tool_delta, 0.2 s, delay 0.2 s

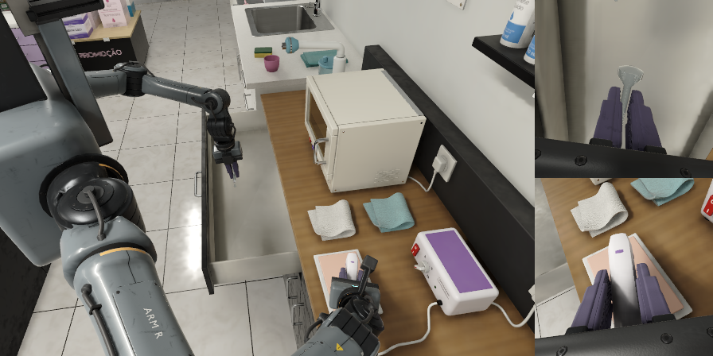R 168 720 430, 17 57 80, 98 0 -21, 29. L -153 844 936, 13 99 -3, 99 -12 8, 11. Base. Camera 1700, -3 68 73, 100 4 0

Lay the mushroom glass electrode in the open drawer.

R500500499500500500471 L506485594511504495489 B500500500
